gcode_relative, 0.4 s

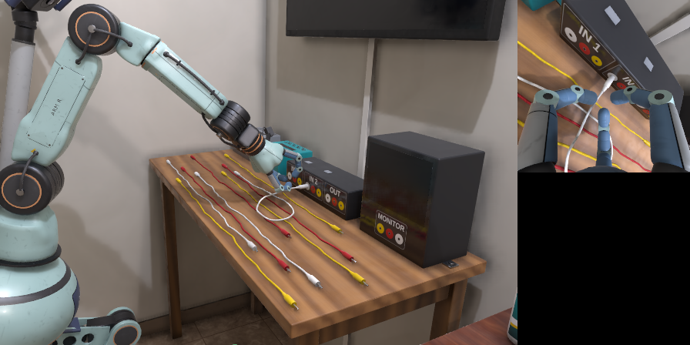R 604 -119 56, 70 1 -71, 20 -96 18, 22, tips 0 -19 132, 16 10 133, -16 10 132. Base. Camera 45 -1046 436, 42 85 -31, 90 -44 1

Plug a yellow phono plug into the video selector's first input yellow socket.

G91 G1 X-12.2 Y-38.5 Z19.2 A-1.1 B5.6 C-11.3 S22.5
